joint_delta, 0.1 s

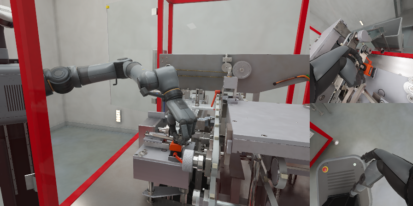R joints -31 6 -14 69 31 -33 25, 129 -177 481, -32 65 -69, 65 -38 -66, 96, tips 17 -13 122, 29 106 124, 6 107 125, -18 107 121. L joints 45 98 -48 95 89 -50 19, 601 522 1093, -1 1 -100, -100 -7 1, 7, tips 15 -30 107, 25 -61 109, 6 -44 66, -13 -41 59. Torso joints 701. Camera 1084 182 1356, -86 45 -23, 46 89 1

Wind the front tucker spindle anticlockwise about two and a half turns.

R500500500500501500500500 L505495481555317423839493t506480490i498519488m500500498r500500499
